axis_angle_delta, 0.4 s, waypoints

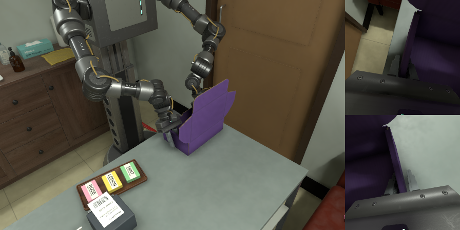R 562 -128 806, 47 -8 -88, -3 -100 7, 24. L 558 117 807, 47 9 -88, 5 -100 -7, 17. Base. Camera 1193 -676 1609, -60 52 -61, 68 73 -5

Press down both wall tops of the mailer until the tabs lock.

right position: 0.0 -0.2 -1.1; rotation: -0.89 -0.03 -0.46 3.3; gripper: 2.9
left position: 0.1 0.3 -1.1; rotation: 0.88 -0.03 0.48 3.3; gripper: 2.1
base: 0.0 0.0 0.0
